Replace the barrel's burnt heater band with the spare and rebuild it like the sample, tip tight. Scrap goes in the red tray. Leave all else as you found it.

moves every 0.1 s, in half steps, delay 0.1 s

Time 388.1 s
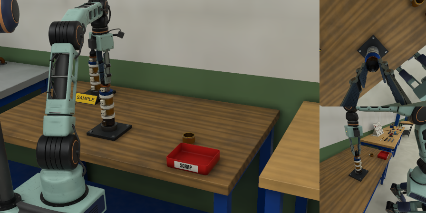C522 R435646685500600500572500430033e421582599

R500498500500392500500
R500498500500394500500
R500498500500392500500
R500498500500392500500
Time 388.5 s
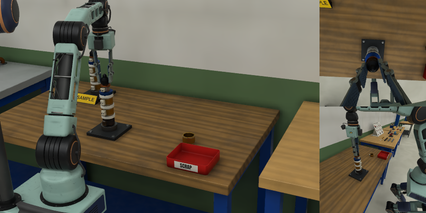C522 R435646685500600499600500504033e424582598

R500498500500394500500
R500498500500392500500
R500498500500392500500
R500498500500394500500
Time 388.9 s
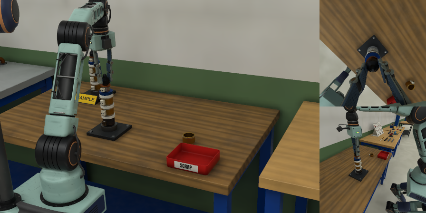C522 R435646685499600499567501575033e427583598

R500498500500394500500
R500498500500394500500
R500498500500394500500
R500498500500394500500
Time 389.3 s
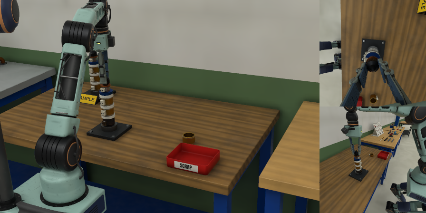C522 R435646685499600499493501600033e430583598

R500500500500392500500
R500498500500400500500
R500494500500438500500
R500492500500480500500
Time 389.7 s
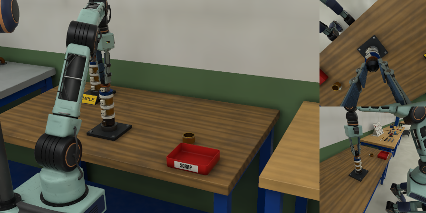C522 R435646685499600499427500568033e433584598

hold
R500498500500500500500
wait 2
R498494500
R500488500500502500500
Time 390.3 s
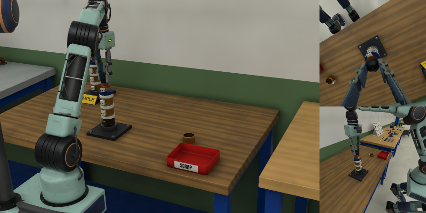C522 R435645685499600499425500566033e433584598

R512478496500512500500
R525472491500524500500
R545484486500532500500
R560504482500536500500
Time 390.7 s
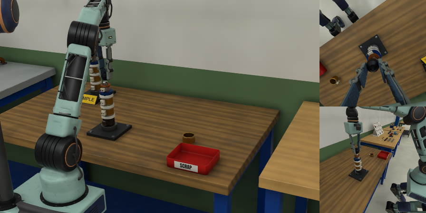C522 R438640684499600499433500574033e433584597

R568520479500538500500
R566530479500538498500
R556540482500538498500
R548546485500538500500
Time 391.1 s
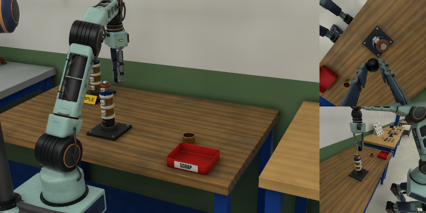C522 R452646680500600499457501590033e437582594

R537546489500538500500
R527548492500538498500
R520556495500538498500
R517566494500538500500
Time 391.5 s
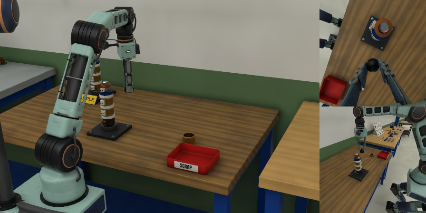C522 R460657678500600499485501599033e438583593

R517572494500538500500
R518574496502538500500
R518576496502538500500
R516572496500536500500
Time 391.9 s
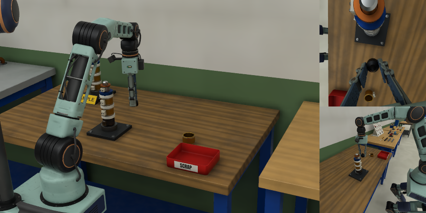C522 R464673677499600499514501599033e440584595

R514566496500536500500
R510562497500536500500
R508568497500536498500
R506576499500534498500
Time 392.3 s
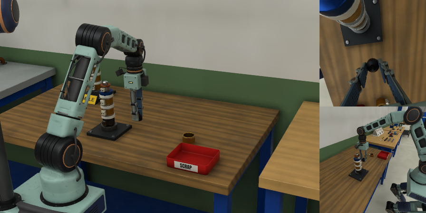C522 R466688676499600499541501591033e441587599

R504564499500526500500
R500540500500518500500
R500522500
R500516500
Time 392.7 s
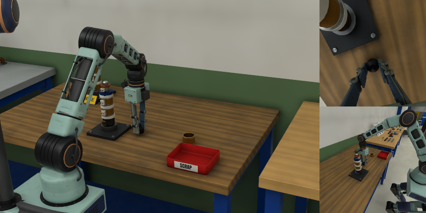C522 R467700676500600499556501583033e442590602

R500508498
hold
R500504498500500500500
hold
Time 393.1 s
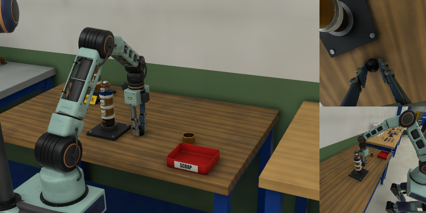C522 R467701676500600499556501583033e442590602

hold
R500500500
hold
hold
hold
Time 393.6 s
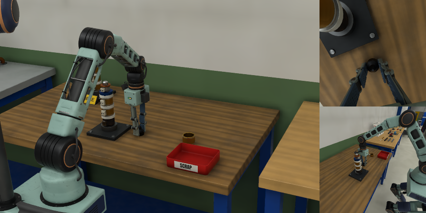C522 R467701676500600499556501583033e442590602

R500500500500500500518
hold
hold
hold
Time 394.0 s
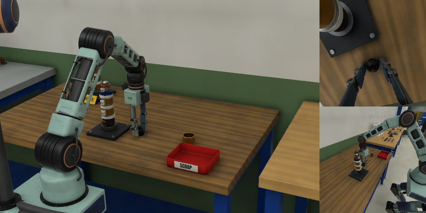C522 R467701676500600499556501583051e442590602

hold
R500486500500508500500
R500468498500516500500
R498440498500524500500
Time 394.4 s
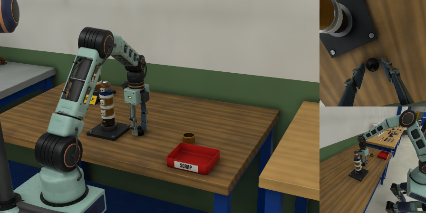C522 R467698676500600499561501579051e441589601

R496418501500532500500
R492418503500536500500
R490432503500536500508
R488436504500536500500
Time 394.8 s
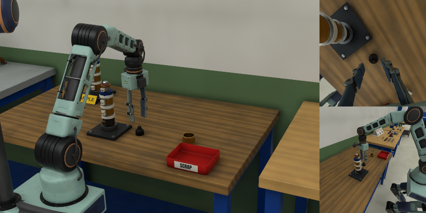C522 R465681676500600499579500561053e437584597

R484428504500536500500
R482422504500536502500
R482422504500538502500
R484424504498536500500
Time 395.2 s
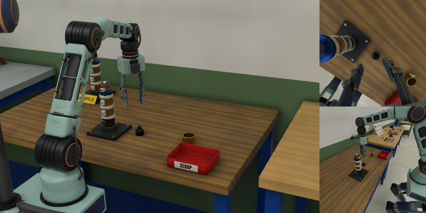C522 R462665677499600500593501537059e433582595

R483426506498536500500
R479436507500536500500
R477446507500536500500
R467452510500536500500
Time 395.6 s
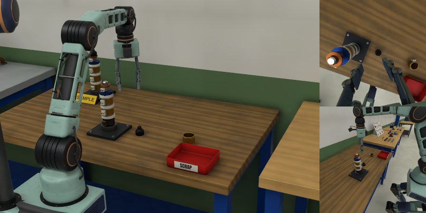C522 R457650678500600499599500510059e430581595

R457456514500538500500
R444464518500538500500
R434474521500536500500
R434488521500536500500
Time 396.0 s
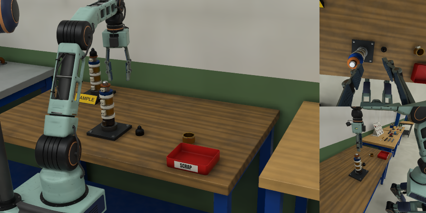C522 R446642682500600499598500482059e425582597

R440500518500536502500
R453518514500534502500
R467536510500530500500
R481538507500520500500
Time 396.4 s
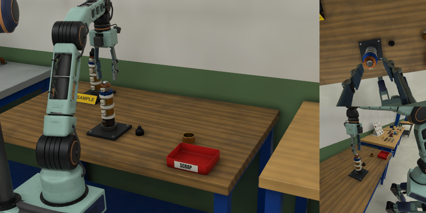C522 R436646685500600499591500458059e421582599

R492532501500510500500
R500520500
R502508500
R500502500500500502500
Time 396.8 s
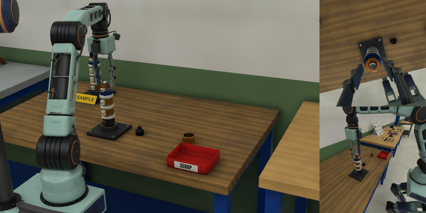C522 R435650685500600499589499454059e421582599

R500500500
hold
hold
R500500500500500500477
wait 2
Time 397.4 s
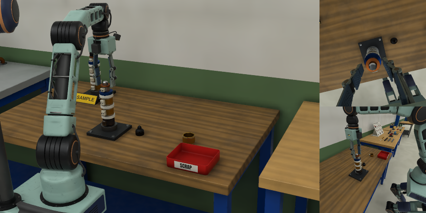C522 R435650685499600499588500453056e421582599

hold
hold
hold
R500492500500500500493
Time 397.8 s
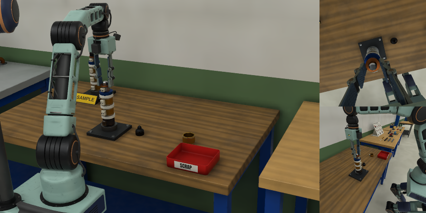C522 R435650685499600499588500453041e421582599

R500474500500500500504
R494460489
R481462462
R465478436
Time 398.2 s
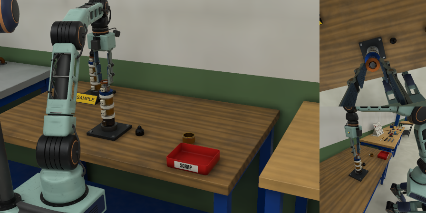C522 R434645684499600499588500453041e420580595

R457504421
R457534419
R464558428
R470574441
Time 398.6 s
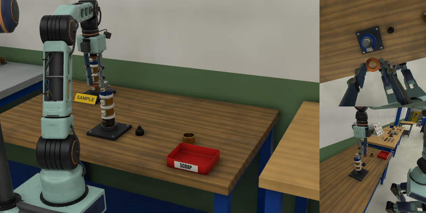C522 R425648667500600500588500453041e416572578

R476586459
R484594470
R489598475
R489600477
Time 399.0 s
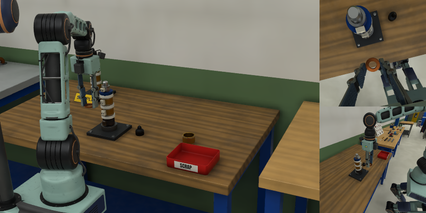C522 R420667658500600499588500453041e415571575

R489600479
R490596483
R492592489
R495584495
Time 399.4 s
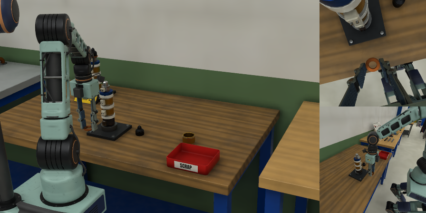C522 R418689654500600499588500453041e416573581

R500560498
R500540498
R500524500
R500514500
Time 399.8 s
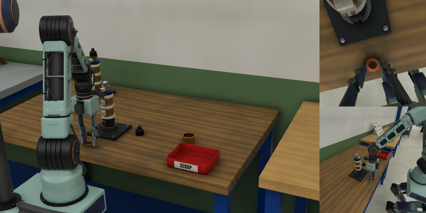C522 R418702653499600499588500453041e416575586

hold
hold
R500500500
hold
hold
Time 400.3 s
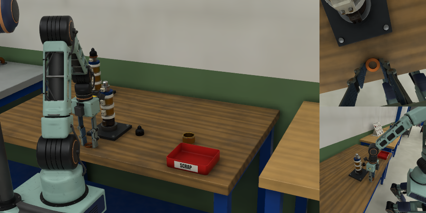C522 R418702653500600499588500453041e416575586

hold
R500500502500500500516
hold
R500502500
hold
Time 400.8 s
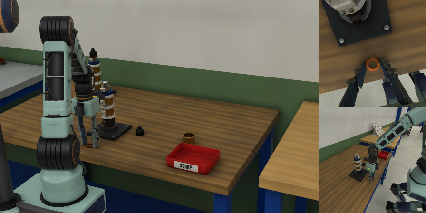C522 R418702654500600499588500453053e416575587

R500494500
R500474500
R502448500
R503418504
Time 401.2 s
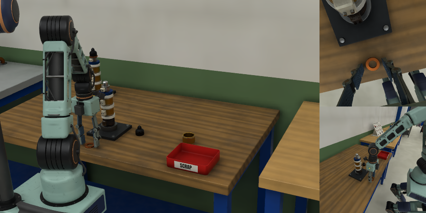C522 R418698654500600499588500453057e416574583

R505400509500500500494
R508392515
R511392519
R511390523
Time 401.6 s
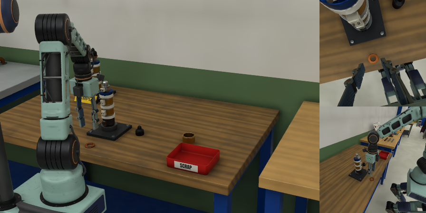C522 R419677656500600500588500453051e415571575

R513394524
R516396530
R521400539
R530418559
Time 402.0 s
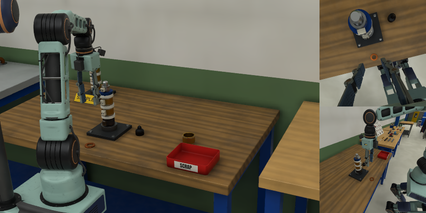C522 R422653662500600499588500453051e416572576

R540440575
R548468590
R548498588
R535536568
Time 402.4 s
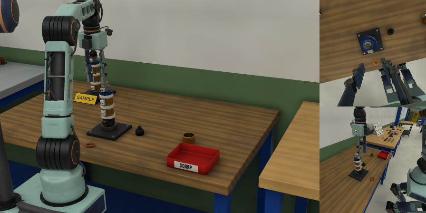C522 R431642678499600499589500453051e420579594

R521562539
R508556515
R503538504
R500520500
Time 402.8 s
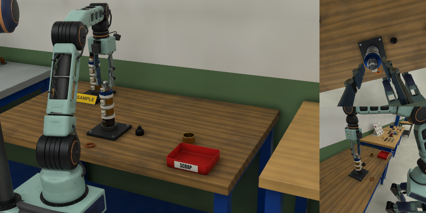C522 R435653685499600499589500453051e422582599

R500508500
hold
hold
R500500500500500500477
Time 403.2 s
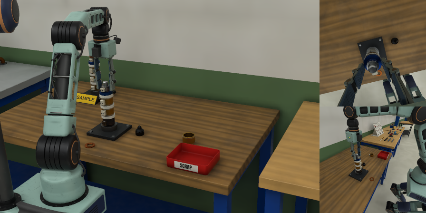C522 R435654685499600499588500453051e421582599

hold
hold
hold
hold
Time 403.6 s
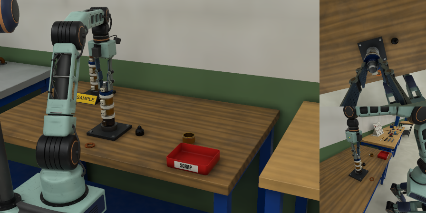C522 R435654685499600499589500453033e421582599

hold
R500500500500500500493
hold
hold
R500500500500500500504
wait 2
R500486500
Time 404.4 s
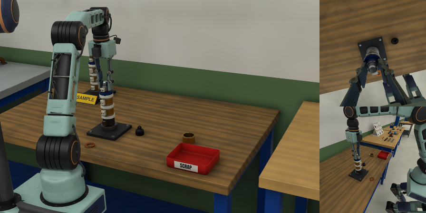C522 R435654685499600499589500453033e421582599

R500468500
R500448500
R503440496
R521444473
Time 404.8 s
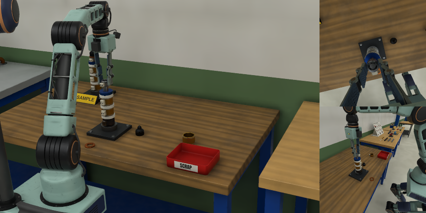C522 R435645685499600499589500454033e421582599

R541460448
R553494430
R557532428
R552556435
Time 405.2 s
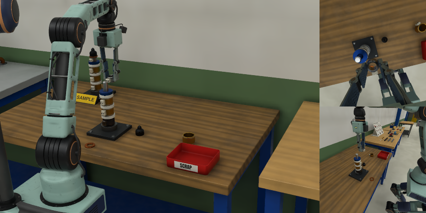C522 R445644672499600500589501453033e423576587

R545570442
R535584457
R524592469
R517598478
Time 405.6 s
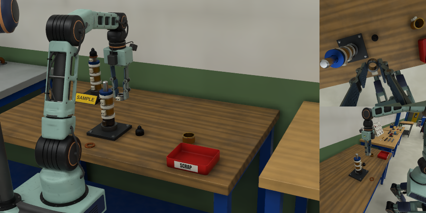C522 R453661662499600499588501453033e424574581

R515598480
R516600482
R514598484
R511592488
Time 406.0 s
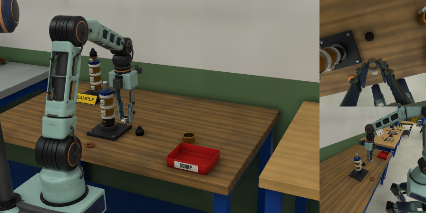C522 R456683658499600499588500453033e426576585

R507588493
R503568496
R500546498
R498530500
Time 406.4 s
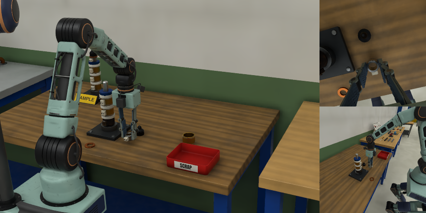C522 R457699657499600499588500453033e429579591

R500518502
R500508500
hold
R500504500
hold
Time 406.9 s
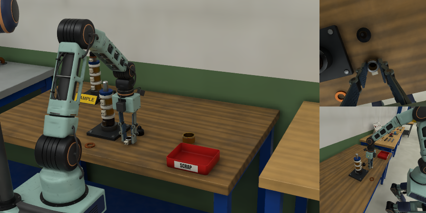C522 R457701657499600499588500453033e429579592

R500500500
hold
hold
hold
R500500500500500500516
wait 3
